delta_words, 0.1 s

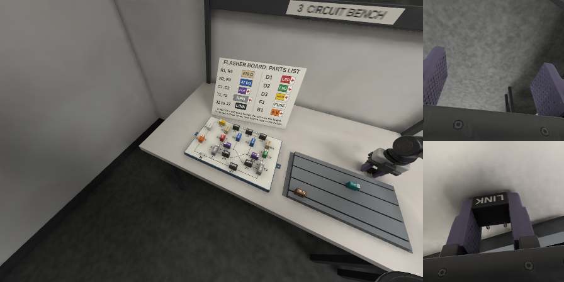R 685 557 276, 0 100 0, 75 0 -67, 32. L -564 289 66, 0 100 0, 43 0 90, 94. Base. Head -25 52. Camera 553, 0 79 62, 100 0 0

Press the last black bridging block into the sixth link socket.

R up 18 near 1 tipaway 0 close 32 B500500500
